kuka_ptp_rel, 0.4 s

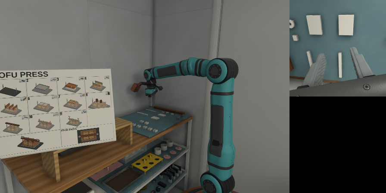R joints 5 -1 103 -9 74 -23, 657 -79 125, 6 -15 -99, -34 93 -16, 47. Base. Camera -340 890 489, 73 -65 -22, -66 -75 1

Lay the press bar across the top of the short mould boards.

PTP_REL {A1 7.94, A2 3.11, A3 -1.92, A4 -1.67, A5 -2.35, A6 -1.22}
